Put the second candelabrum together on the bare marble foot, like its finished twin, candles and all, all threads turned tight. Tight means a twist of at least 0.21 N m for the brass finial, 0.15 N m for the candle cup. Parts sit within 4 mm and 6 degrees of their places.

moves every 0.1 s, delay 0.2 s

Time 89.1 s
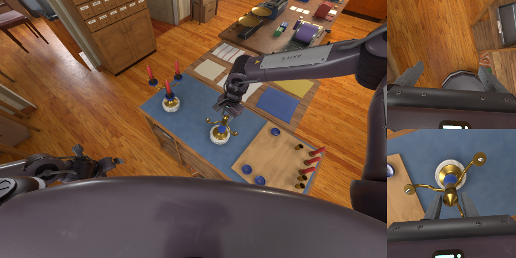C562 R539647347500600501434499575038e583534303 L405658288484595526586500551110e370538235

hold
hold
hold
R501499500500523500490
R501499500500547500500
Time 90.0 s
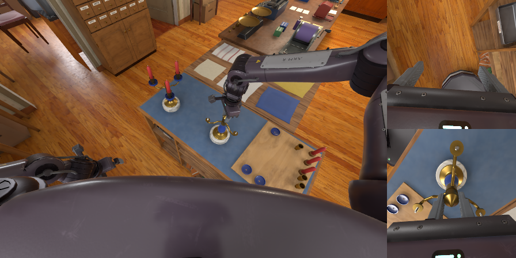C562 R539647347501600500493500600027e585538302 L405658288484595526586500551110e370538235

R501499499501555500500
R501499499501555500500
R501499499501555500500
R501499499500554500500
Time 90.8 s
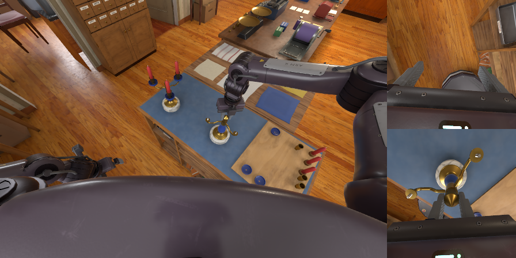C562 R539647347501600499600499497027e589550301 L404658288484595526586501551110e370538234

R500499498500539500500
R500499498500525500500
R500499498500519500500e498500501
R500499498500518500500e497495501
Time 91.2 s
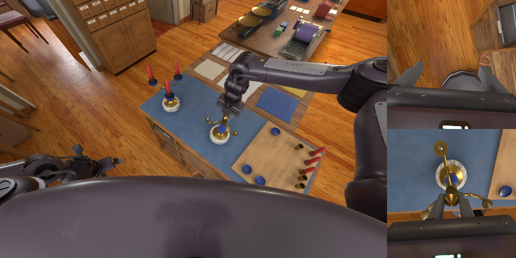C562 R539647347500600499579499439027e589550301 L404657288484595526586501551110e370537234

R500499498500518500500
R500499499500518500500
R500499499500518500500
R500499499500518500500
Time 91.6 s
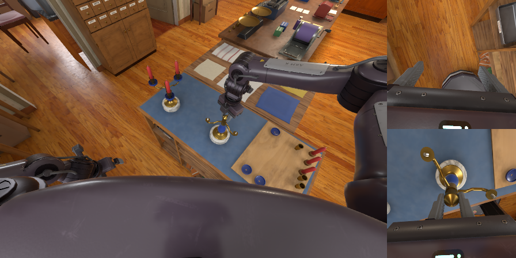C562 R539647347500600499555499417027e589549301 L404658288484595526586500551110e370538234

R500499499500518500500e497498502
R499499499500518500500e496493501
R499499499500518500500
R499499499500518500500
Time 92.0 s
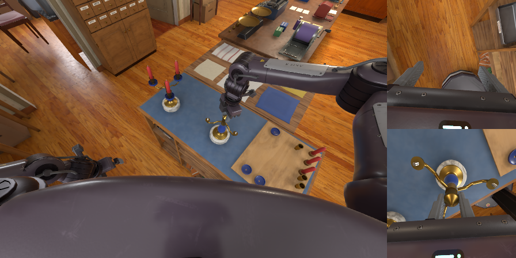C562 R539647347500600499530499405027e589551301 L404658288484595526586500551110e370538235

R499499499500518501500
R499499499500518501500
R499499499500518500500e497497501
R499499499500518500500e497493502 Le499502503
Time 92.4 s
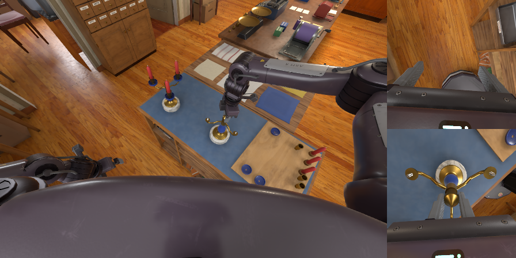C562 R539647347500600499503499400027e590551301 L404658288484595526586500551110e370538234

R499499499500518501500
R499499499500520501500
R500499499500495500500
hold
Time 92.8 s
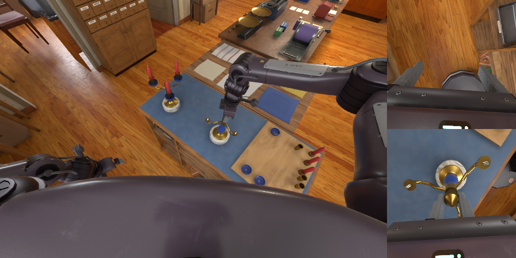C562 R539648347500600499475499403027e590550301 L404658288484595526586500551110e370538235

hold
hold
hold
R500499499500518500500
R500499499501536500500e500501500
